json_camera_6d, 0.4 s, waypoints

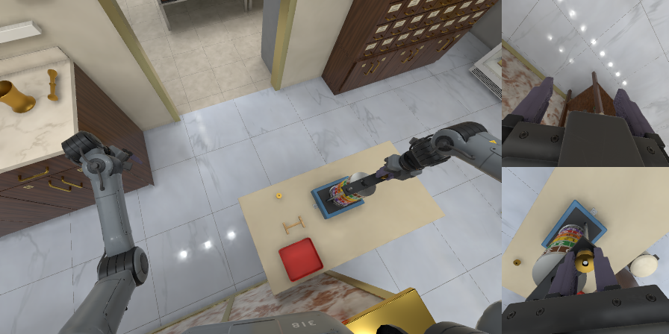R 523 31 746, 0 35 93, 96 28 -10, 27. L -466 19 723, 0 37 93, 49 -81 32, 94. Base. Camera 1012, 0 -36 -93
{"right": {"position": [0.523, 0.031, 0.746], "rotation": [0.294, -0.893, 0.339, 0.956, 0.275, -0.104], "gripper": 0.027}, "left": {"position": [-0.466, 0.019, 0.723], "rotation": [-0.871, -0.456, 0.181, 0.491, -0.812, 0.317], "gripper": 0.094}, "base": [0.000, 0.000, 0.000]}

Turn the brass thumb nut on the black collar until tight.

{"right": {"position": [0.522, 0.031, 0.747], "rotation": [0.935, -0.332, 0.121, 0.354, 0.873, -0.336], "gripper": 0.000}, "left": {"position": [-0.466, 0.019, 0.723], "rotation": [-0.871, -0.456, 0.181, 0.491, -0.812, 0.317], "gripper": 0.094}, "base": [0.000, 0.000, 0.000]}
